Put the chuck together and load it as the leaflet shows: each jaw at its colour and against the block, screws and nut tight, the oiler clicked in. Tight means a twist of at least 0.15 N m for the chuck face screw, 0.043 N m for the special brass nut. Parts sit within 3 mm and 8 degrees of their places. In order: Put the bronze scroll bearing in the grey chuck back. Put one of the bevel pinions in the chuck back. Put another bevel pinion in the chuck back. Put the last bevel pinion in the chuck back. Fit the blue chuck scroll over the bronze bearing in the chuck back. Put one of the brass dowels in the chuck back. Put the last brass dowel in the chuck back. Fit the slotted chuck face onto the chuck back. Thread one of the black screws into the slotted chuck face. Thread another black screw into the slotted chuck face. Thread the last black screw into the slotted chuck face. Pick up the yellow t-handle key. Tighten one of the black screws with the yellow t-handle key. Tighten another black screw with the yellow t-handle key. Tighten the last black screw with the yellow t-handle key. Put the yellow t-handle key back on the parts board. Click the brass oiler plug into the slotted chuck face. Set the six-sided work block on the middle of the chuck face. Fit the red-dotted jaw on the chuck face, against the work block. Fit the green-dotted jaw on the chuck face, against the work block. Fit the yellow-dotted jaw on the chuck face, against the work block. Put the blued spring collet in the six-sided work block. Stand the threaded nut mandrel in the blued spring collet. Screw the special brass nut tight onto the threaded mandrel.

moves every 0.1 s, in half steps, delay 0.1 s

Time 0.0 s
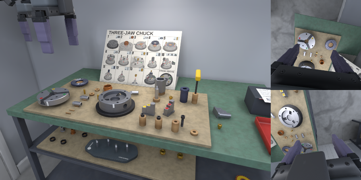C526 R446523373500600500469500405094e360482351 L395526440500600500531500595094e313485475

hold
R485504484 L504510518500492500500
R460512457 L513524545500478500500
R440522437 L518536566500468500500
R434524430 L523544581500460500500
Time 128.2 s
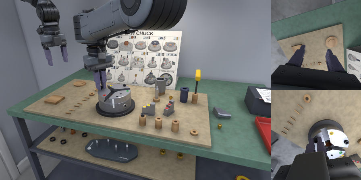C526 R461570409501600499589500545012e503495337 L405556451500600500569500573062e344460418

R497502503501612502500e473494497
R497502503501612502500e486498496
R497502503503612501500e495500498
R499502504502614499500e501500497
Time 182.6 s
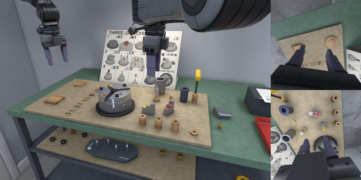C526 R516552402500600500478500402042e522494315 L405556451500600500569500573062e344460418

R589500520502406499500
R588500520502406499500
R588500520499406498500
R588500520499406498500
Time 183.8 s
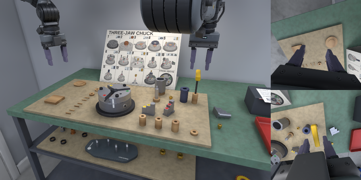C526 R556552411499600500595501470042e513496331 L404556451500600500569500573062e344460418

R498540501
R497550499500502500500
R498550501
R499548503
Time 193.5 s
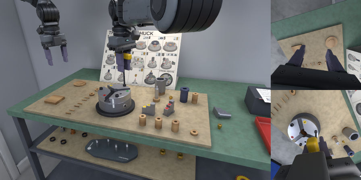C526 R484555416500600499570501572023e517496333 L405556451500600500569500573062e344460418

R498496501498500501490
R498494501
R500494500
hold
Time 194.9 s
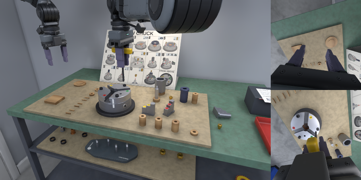C526 R484550413501600498539501592022e516496330 L405556451500600500569500573062e344460418

R497504473500400500500
R497504473500400500500
R495504474500398500500
R495504474500398500500
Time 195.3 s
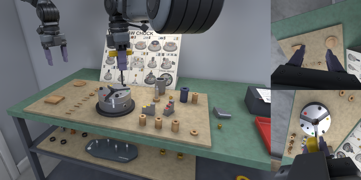C526 R483551407502600500455501589022e515496325 L405556451500600500569500573062e344460418

R497504473500400500500
R497504473500400500500
R495504474498398501500
R495504474497400499500
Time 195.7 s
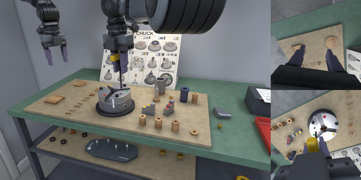C526 R482551401501600501405501531022e513495322 L405556451500600500569500573062e344460418

R494504477500414500500
R498504482500430500500
R500502489500460500500
R499500496500488500500
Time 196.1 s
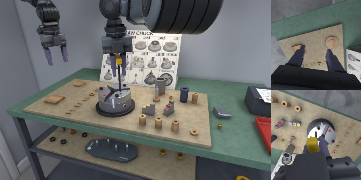C526 R481552396501600502404501472022e512495321 L405556451500600500569500573062e344460418

hold
hold
R494500496500500500505
R488502491
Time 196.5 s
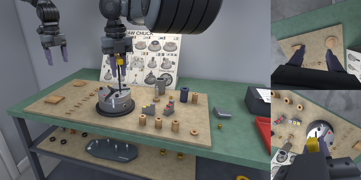C526 R481552396501600502405501470022e512495321 L405556451500600500569500573062e344460418

R486502490
R488502491
R492500494
R497500497498500501500
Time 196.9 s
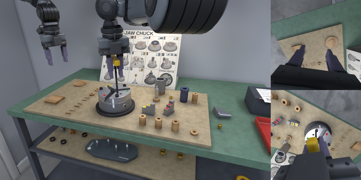C526 R478553394501600502405502469022e514495321 L405556451500600500569500573062e344460418

R500506500
R500510500500502500500
R503506501502516499500
R500502500500534500500
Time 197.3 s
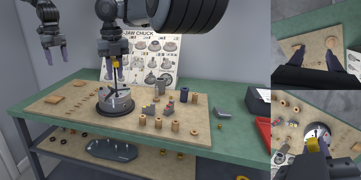C526 R478554394501600502404501472022e516495322 L405556451500600500569500573062e344460418

R502504499500556500500
R502504499500576500500
R502504499500586500500
R502504499500588500500
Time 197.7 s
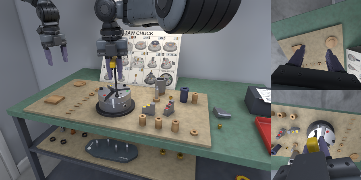C526 R478554394501600501402501518022e519495320 L405556451500600500569500573062e344460418

R501504497500588500500
R501504497500590500500
R501506497500590500500
R501506497498590501500
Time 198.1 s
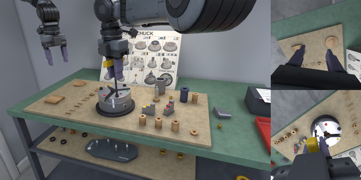C526 R479554394502600500435501576022e522494319 L405556451500600500569500573062e344460418

R501506497499590503500
R501506496500588500500
R501506496500576500500
R499508496500560500500
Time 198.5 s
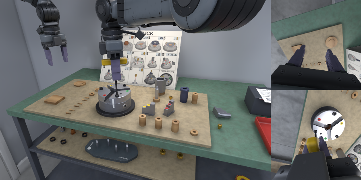C526 R479554393502600499495501600022e524494317 L405556451500600500569500573062e344460418

R499508498500534500500
hold
hold
R499508498500522500500
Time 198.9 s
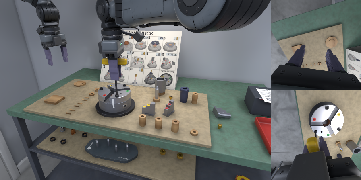C526 R479554393501600499516501599022e525494317 L405556451500600500569500573062e344460418

R499508496500544500500
R501508496500560500500
R501506497498570501500
R499506496498566501500
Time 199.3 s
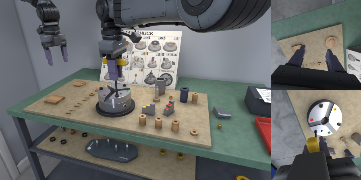C526 R479554393501600499543501590022e526494317 L405556451500600500569500573062e344460418

R499506496500552500500
R501504497500528500500
hold
hold
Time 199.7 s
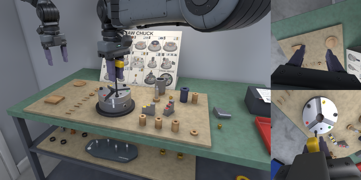C526 R479555393500600499573501568022e527494317 L405556451500600500569500573062e344460418

R499500498500522500500
R499500498500544500500
R499500498498550501500
R499500498498548501500
